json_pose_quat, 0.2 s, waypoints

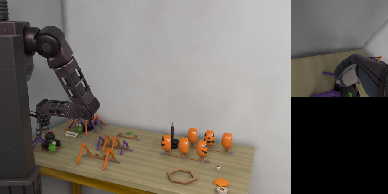R 396 22 63, -7 22 -97, 98 19 -3, 5, tips 13 30 104, 19 48 105, 4 48 105, -9 36 47, -18 35 43. Base. Camera -1008 -462 611, 97 -4 -24, -4 -100 0
{"arm": {"position": [0.396, 0.022, 0.063], "rotation": [0.098, -0.633, -0.765, -0.064], "gripper": 0.005, "thumb": [0.013, 0.030, 0.104], "index": [0.019, 0.048, 0.105], "middle": [0.004, 0.048, 0.105], "ring": [-0.009, 0.036, 0.047], "little": [-0.018, 0.035, 0.043]}, "base": [0.000, 0.000, 0.000]}

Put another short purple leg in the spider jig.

{"arm": {"position": [0.395, 0.021, 0.060], "rotation": [0.095, -0.634, -0.765, -0.059], "gripper": 0.000, "thumb": [0.012, 0.042, 0.100], "index": [0.018, 0.042, 0.103], "middle": [0.004, 0.039, 0.100]}}
